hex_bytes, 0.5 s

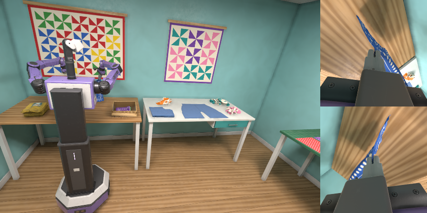R -704 498 1886, -34 91 22, 75 41 -52, 2. L -1020 496 1819, 22 92 34, 50 -40 76, 2. Base. Camera 881, 4 39 92, 100 -9 0

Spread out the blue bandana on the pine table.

8157D47E57F07F17E8FEA82A8317E87F880380DF08800800800
